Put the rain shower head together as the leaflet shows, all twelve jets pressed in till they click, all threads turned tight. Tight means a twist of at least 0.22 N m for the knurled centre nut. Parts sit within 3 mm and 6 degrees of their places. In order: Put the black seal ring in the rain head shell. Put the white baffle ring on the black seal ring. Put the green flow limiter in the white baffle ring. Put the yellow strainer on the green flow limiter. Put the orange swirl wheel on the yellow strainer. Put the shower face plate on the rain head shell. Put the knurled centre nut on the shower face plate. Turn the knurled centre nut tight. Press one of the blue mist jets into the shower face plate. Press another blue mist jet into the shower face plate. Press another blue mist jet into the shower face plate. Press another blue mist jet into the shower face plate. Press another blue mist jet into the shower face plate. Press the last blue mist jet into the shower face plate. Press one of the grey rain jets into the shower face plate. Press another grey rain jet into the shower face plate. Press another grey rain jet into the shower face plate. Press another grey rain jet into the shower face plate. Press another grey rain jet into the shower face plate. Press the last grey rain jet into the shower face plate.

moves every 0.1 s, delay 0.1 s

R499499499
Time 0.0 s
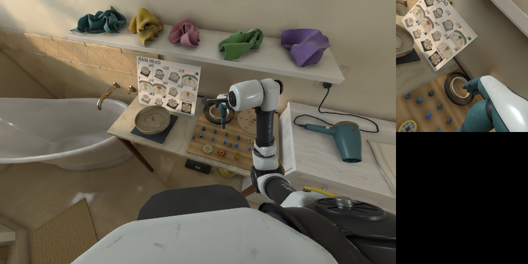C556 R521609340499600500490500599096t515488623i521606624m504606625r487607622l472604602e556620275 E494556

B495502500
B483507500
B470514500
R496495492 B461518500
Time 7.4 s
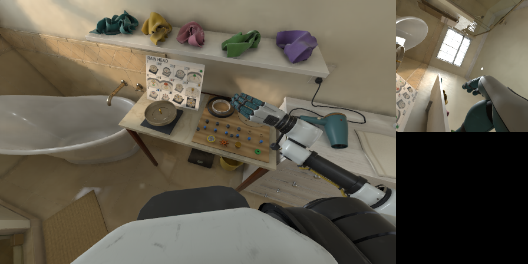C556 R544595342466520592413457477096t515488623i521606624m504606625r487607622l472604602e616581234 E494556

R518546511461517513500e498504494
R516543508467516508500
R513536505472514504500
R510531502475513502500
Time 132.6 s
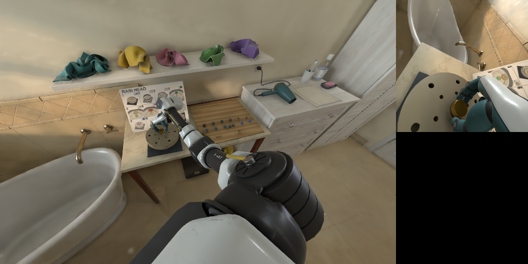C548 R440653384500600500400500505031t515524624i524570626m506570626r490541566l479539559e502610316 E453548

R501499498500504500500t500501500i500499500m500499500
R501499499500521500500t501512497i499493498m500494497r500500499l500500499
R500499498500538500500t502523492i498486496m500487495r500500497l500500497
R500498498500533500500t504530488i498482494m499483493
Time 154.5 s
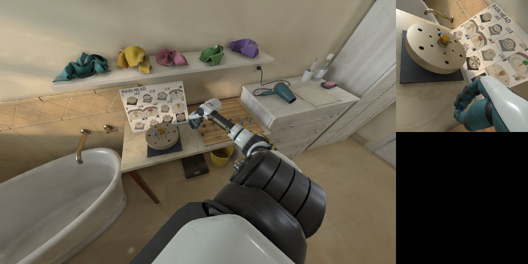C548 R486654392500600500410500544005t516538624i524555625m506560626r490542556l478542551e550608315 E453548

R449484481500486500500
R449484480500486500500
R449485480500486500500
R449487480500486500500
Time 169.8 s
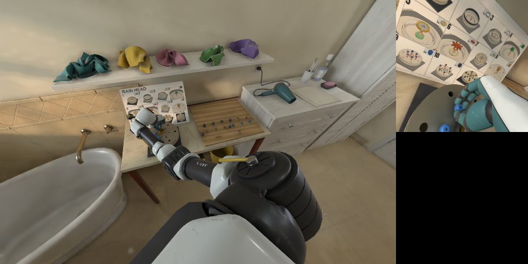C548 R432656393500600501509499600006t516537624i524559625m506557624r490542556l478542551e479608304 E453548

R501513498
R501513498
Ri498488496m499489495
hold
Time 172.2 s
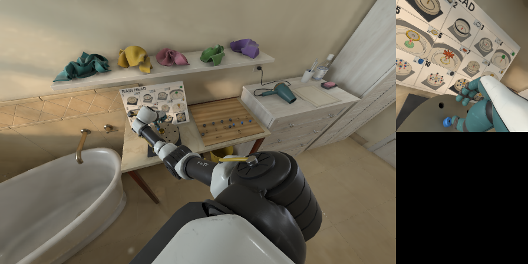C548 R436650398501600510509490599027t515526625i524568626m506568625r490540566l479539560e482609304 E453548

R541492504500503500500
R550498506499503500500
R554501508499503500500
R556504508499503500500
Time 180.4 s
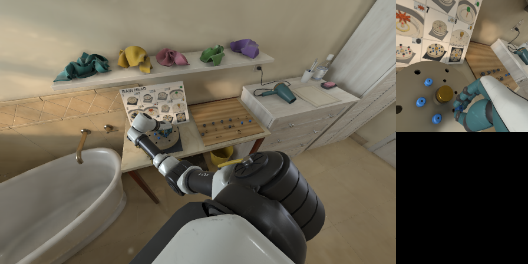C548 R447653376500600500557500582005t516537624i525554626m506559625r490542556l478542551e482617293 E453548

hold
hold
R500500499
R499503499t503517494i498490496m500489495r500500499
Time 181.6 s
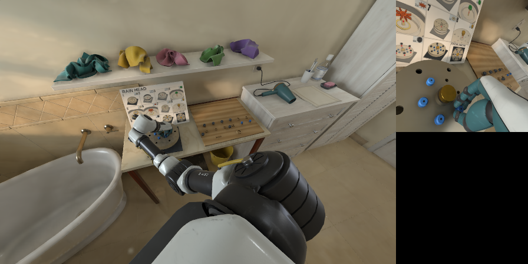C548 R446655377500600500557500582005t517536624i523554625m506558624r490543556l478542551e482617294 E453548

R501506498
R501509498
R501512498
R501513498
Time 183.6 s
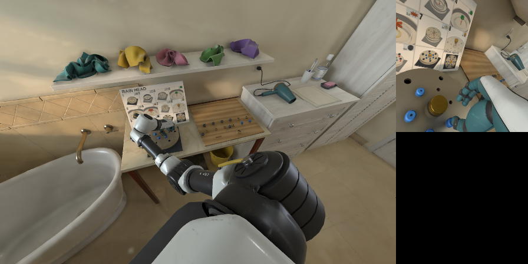C548 R450653381506599509557490581027t515526624i524568626m506568625r490540565l478540558e483617294 E453548

R500509498l500500501
R501507498l500500501
R501501499l501500501
R502494500t500498501
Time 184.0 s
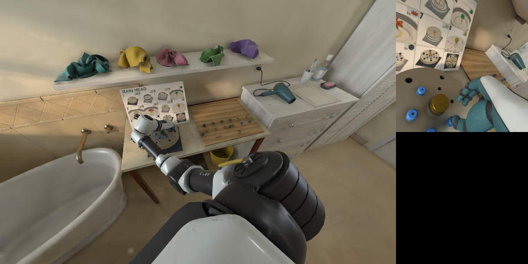C548 R450653382505600509557490581026t516527624i523567625m506568625r490540566l478540559e483617295 E453548

R509490501500501499500
R518488502
R530492504500502500500t500501500
R541496507499503500500
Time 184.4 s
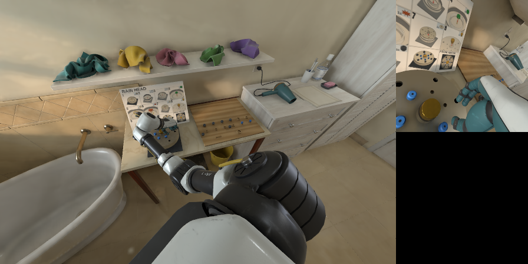C548 R457650382506600508559490580027t515525625i523567625m506568625r490540566l479540559e488619295 E453548

R549499510499503501500
R553500511499503501500
R555500511499503501500
R555500511499504500500
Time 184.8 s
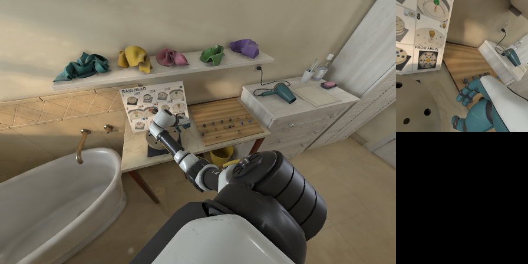C548 R478651387504600506562492578027t515526624i523567625m506568625r490540566l479540559e504624299 E453548

R554500511499504500500
R553499511499503501500
R548499510499503501500
R541499508
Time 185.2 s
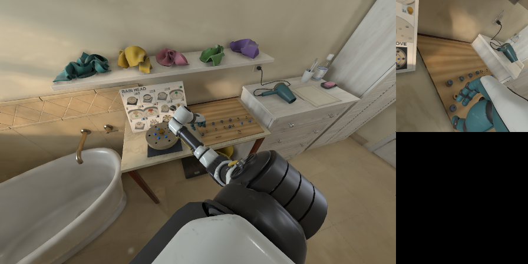C548 R499652392504600505566494575027t515526624i523567625m506568625r490540566l479540559e524623304 E453548

R533499506500502500500
R525499504500502500500
R514499502
R505498500
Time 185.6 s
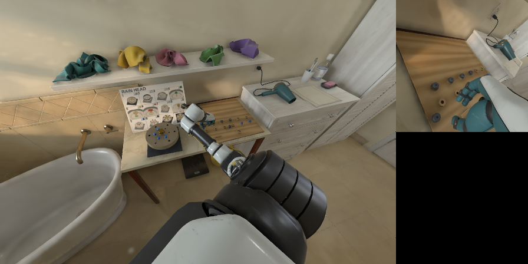C548 R510652394503600504568495573027t515526624i523567625m506568625r490540566l479540559e534621306 E453548

R500498499
hold
hold
hold
hold
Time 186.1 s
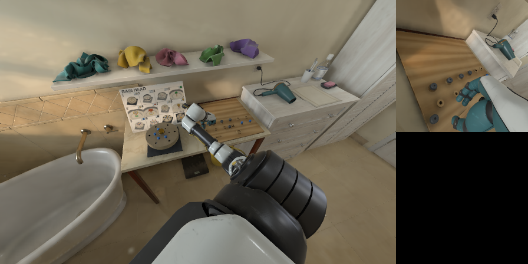C548 R510652394503600504568495573027t515526624i523567625m506568625r490540566l479540559e535621306 E453548

B502492500
B504480501
B506469501
B508465501
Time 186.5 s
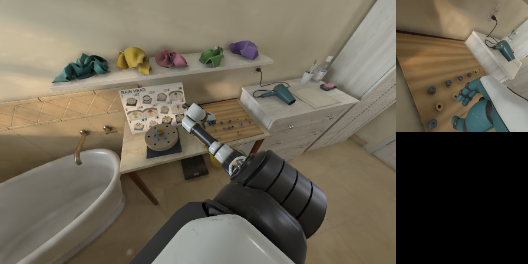C548 R511651395504600505568494573027t515526624i523567625m506568625r490540566l479540559e536621308 E453548

B507467501
B505478501
hold
hold
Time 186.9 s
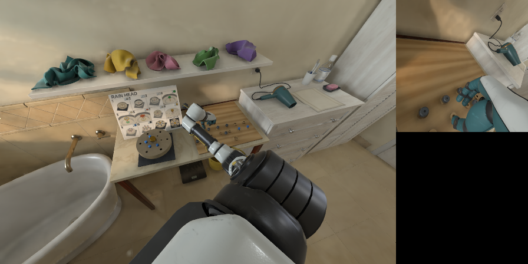C549 R509653392503600504568495573027t515526624i523568625m506568625r490540566l479540559e532620302 E453548

hold
hold
hold
hold
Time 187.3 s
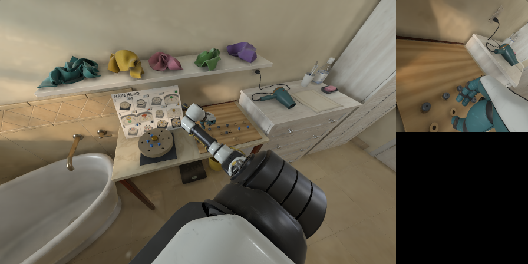C548 R511652394504600504568494573027t515526624i523568625m506568625r490540566l479540559e535621307 E453548

hold
hold
hold
hold
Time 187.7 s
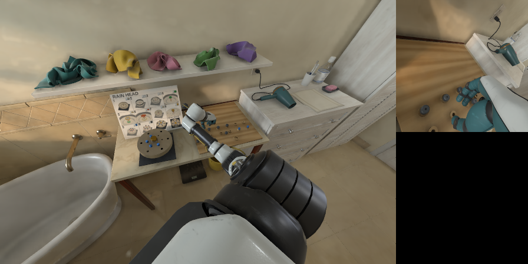C548 R510652394503600504568495573027t515526624i523568625m506568625r490540566l479540559e534621306 E453548

R509500501
R520503504500501500500
R531505507499502501500
R538506507499503501500
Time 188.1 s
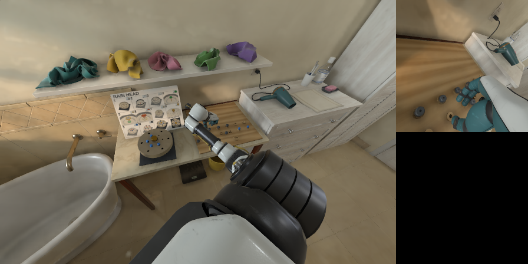C548 R518653396503600503569495573027t515526624i523567625m506568625r490540566l479540559e542618307 E453548

R545507509499503501500
R551509510499503501500
R554509511500504501500
R555510511500504500500
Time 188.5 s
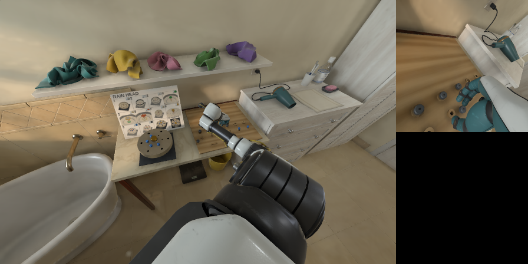C548 R537658400502600502572497569027t515526624i523568625m506568625r490540566l479540559e558609309 E453548

R555510511499504500500
R554509511499503501500
R548508510500503501500
R542507508500503501500
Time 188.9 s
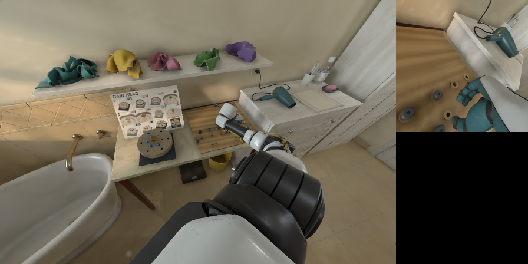C548 R559663404501600501575499566027t515526624i523568625m506568625r490540566l479540559e567600311 E453548

R534505506
R526503504500502500500
R514501502
R504499500
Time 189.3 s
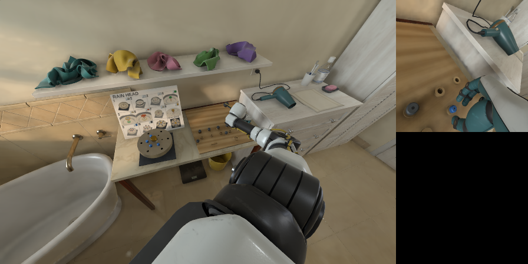C548 R570665407500600500577500564027t515526624i523568625m506568625r490540566l479540559e569597312 E453548

hold
hold
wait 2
R500506500t500505500i500496500m500495500
R500514501
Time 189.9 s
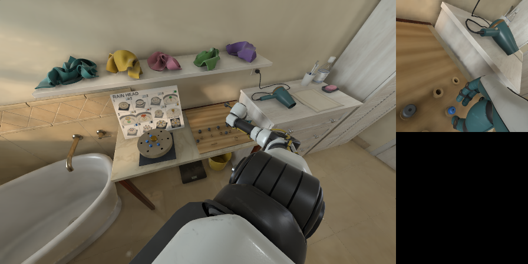C548 R571665407500600500577500564026t515526624i523567625m506567625r490540566l479540559e568598312 E453548

R499517501t500505500i500496500m500495500
R499513500t500505500i500496500m500495500
R499506499t500504500i500496500m500495500
Rt500505500i500496500m500494500
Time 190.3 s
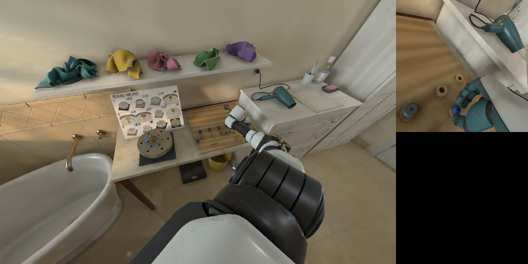C548 R571672407500600500577500564013t516533625i524562625m506560626r490540566l479540559e562603312 E453548

Rt499505500i500495500m500499500
R499498498t500501500i500499500m500498499
Rt501511496i499496498m500494496r500500499l500500499
Rt502519493i498492497m500489495r500500497l500500497
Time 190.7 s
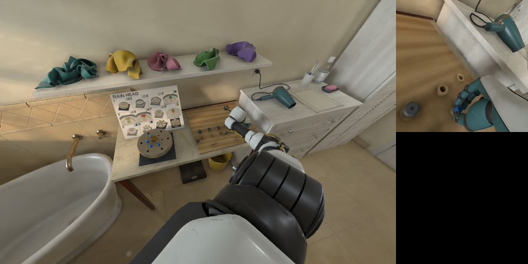C548 R571672407500600500577500564010t515534625i524560626m506559626r490540566l479540559e562603312 E453548

Rt502519493i498491497m500489495
Rr500500497l501500498
Rt503520492i498490496m499487494r500500497l501501498
R499495499t502517494i499491497m499489495r500500497l500500498
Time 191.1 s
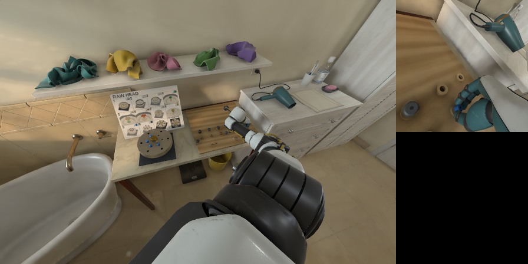C548 R571672407500600500577500564008t515536624i523560625m506559626r490540563l479540556e562603312 E453548

R499489499r500500497l500500498
R496484498500499500500m500491496r500500497l500500498
R489482497500496500500
R478484494499493500500i498490496m500492496r500501498l500501498
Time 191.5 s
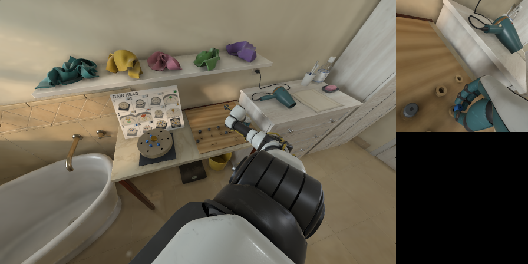C548 R570668407500600501576500565007t515537624i524560625m506557625r491540559l479540553e567600311 E453548

R467486492499489500500
R457487490500486500500
R451487489500484500500t502517493r499501499l500501499
R447488488500483500500
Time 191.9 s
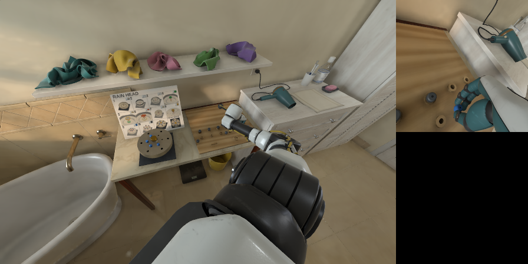C548 R555663404500600500565500576007t516536624i524559625m506557625r491541557l479541552e570599310 E453548

R445490488500482500500r499501499
R445491488500482500500r500501499
R445492488500482500500r500502499
R445492488500482501500t502517494
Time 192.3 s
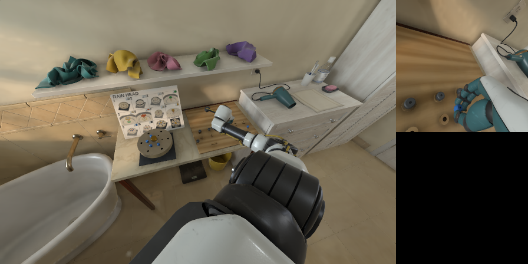C548 R534659400501600500544499590007t516536624i524559625m506557625r490542556l478542551e565606307 E453548

R445492488499482501500
R445492488499482500500
R445492489500482500500
R445492488500482500500
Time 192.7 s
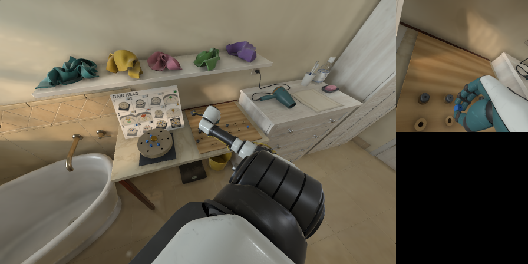C548 R511657395500600500519500598007t516536624i524559625m506556625r490543556l478542551e552616305 E453548

R445491488500482500500
R445491488500482501500
R446492488500482501500
R446492488500482500500
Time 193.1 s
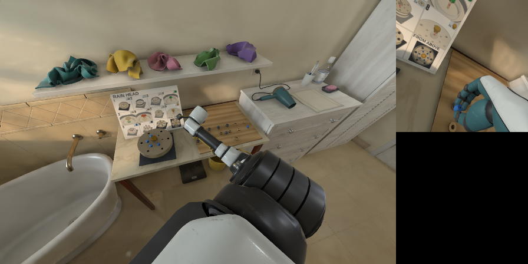C548 R489654391500600500493500600007t516536624i524559625m506556625r490543556l478542551e536623302 E453548

R446492488500482500500
R445491487500482501500
R446491487501482501500
R447494488501483500500
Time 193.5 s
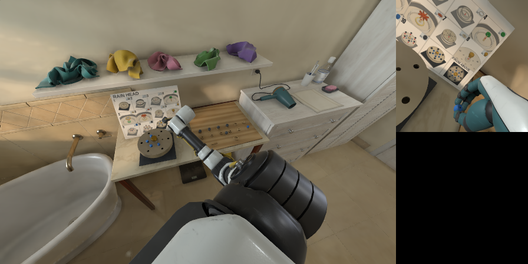C548 R466651386500600500468500595007t516536624i524559625m506556625r490543556l478542551e518625300 E453548

R446498488500483500500
R449501488500483500500
R456503489500485501500
R464504491500488501500t503517494m499493497
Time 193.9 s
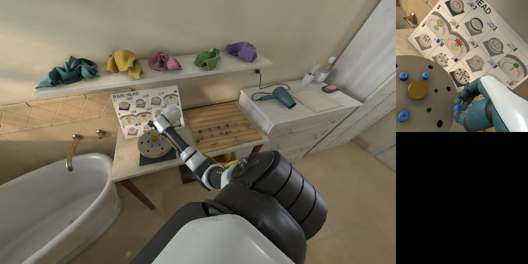C548 R445651382500600500446500584007t516536624i524559625m506556625r490543556l478542551e501623298 E453548

R471503493500490501500
R481502494501493500500
R491500496
R498499498
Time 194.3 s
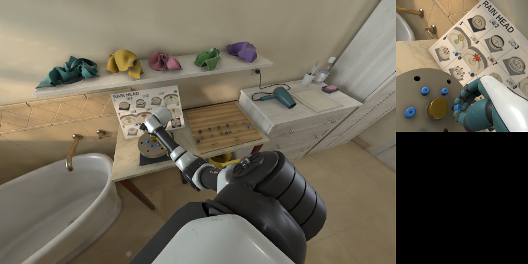C548 R435653380500600500436500577006t517537624i525560625m505555625r490543556l478542551e496621298 E453548

hold
Rt501517494i497489496m500496498
hold
R501500500
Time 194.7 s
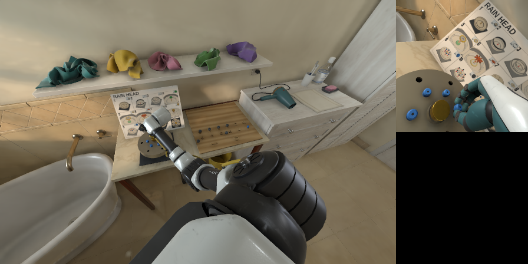C548 R435653380500600500436500577006t517537624i524560625m505555624r490543556l478542551e495621298 E453548

R502503501
R502504500
R501505499
R500504499
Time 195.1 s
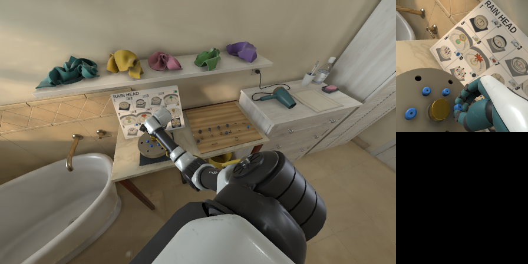C548 R435655380500600501436500577006t517537624i524560625m505555624r490543556l478542551e496621298 E453548

R500505498
Rt501519492i498486495m501495498
Rt501521491i497485494m500494497
R500503498499500500500t501524490i497484494m500493497
